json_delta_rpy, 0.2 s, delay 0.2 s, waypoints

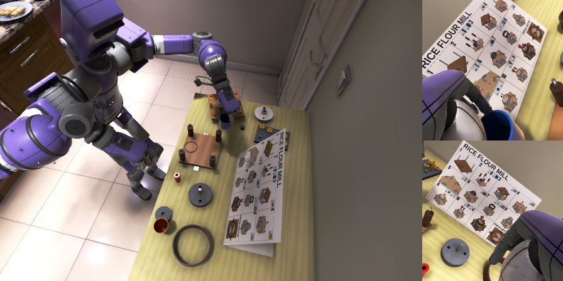R 458 -215 1164, -1 0 -100, 94 34 -1, 18, tips 15 24 124, 15 70 125, 6 43 74, -10 40 66. L 560 158 1045, 1 0 -100, -92 40 -1, 31, tips 15 -15 124, 15 -78 126, 6 -45 63, -10 -42 56. Base. Camera 806 -394 1786, -27 48 -83, 86 51 1

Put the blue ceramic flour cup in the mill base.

{"right": {"position": {"x": -0.2, "y": 0.7, "z": -1.2}, "rotation": {"roll": 0.0, "pitch": -0.4, "yaw": -0.5}, "grip": 0.18, "thumb": {"thumb_x": 0.2, "thumb_y": 0.3, "thumb_z": 0.0}, "index": {"index_x": -0.1, "index_y": -1.3, "index_z": -0.1}, "middle": {"middle_x": -0.1, "middle_y": 0.2, "middle_z": 0.0}, "ring": {"ring_x": 0.0, "ring_y": 0.1, "ring_z": -0.4}}, "left": {"position": {"x": -74.8, "y": -72.2, "z": 1.3}, "rotation": {"roll": 0.1, "pitch": 0.6, "yaw": 0.0}, "grip": 0.17, "thumb": {"thumb_x": 0.9, "thumb_y": -10.8, "thumb_z": -1.1}, "index": {"index_x": 0.9, "index_y": 10.6, "index_z": -1.1}, "middle": {"middle_x": 0.0, "middle_y": 0.0, "middle_z": -0.1}, "ring": {"ring_x": 0.0, "ring_y": 0.8, "ring_z": 0.6}}}
